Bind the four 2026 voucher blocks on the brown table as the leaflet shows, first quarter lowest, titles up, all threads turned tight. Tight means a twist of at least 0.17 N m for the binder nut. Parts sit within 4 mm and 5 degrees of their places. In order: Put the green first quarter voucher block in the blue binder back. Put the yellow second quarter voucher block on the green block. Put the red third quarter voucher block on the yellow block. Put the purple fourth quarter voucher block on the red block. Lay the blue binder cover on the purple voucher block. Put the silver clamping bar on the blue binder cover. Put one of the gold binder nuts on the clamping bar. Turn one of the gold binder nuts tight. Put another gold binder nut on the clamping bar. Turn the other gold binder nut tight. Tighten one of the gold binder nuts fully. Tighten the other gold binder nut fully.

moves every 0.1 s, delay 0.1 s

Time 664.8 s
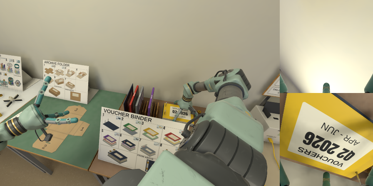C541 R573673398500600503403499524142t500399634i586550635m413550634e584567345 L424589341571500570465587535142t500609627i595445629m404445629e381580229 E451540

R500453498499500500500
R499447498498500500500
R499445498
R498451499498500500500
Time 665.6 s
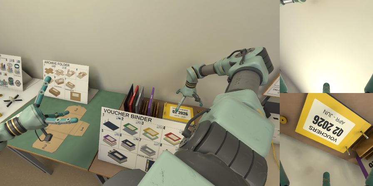C540 R572647399500600501403500524142t500399634i586550635m413550634e589547343 L424589341571500570465587535142t500609627i595445629m404445629e381580229 E451540

hold
hold
R491488500500497500500t500509506i493496506m507496506
R480477501500493500500t500512509i490494509m510494509
R464463504500487500500t500512508m510494508
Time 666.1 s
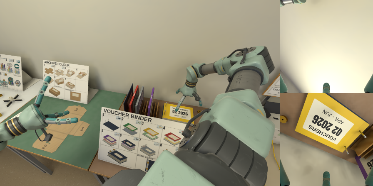C541 R571645399500600500403500523142t500403637i584549637m415549637e588546342 L424589341571500570465587535142t500609627i595445629m404445629e381580229 E451540

R453456505500482500500t500510506i490494507m512493508
R442453508500478500500t500509505i489493505m513493505
R435455508500476500500t500507504i489493504m511494504
R430460509500474500500t500506502i492495501m509495501e479556517
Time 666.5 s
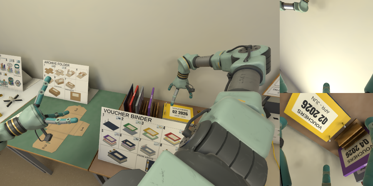C540 R555632401500600500400500503142t500416645i571541646m430541646e588545343 L424589341571500570465587535142t500609627i595445629m404445629e381580229 E451540

R427466510500473500500t500506501i489494501m511493501e465565522
R422474511500471501500t500507500i490494500m510494500
R418481511500470501500t500508500i490494500m510494500
R415491510500469500500t500510500i490495500m510494500
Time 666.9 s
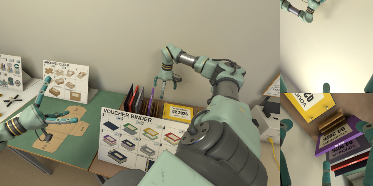C540 R532622405500600500404499472124t500425647i558534647m442533647e579562349 L424589341571500570465587535142t500609627i595445629m404445629e381580229 E451540

R416500510501470500500t500509500i490494500m510494500e427517528
R420510510501471499500t500509500i490494500m510494500e428508523
R427517510501473500500t500508500i490494500m510494500e431505518
R439521508501477500500t500509500i490494500m510494500e439506512
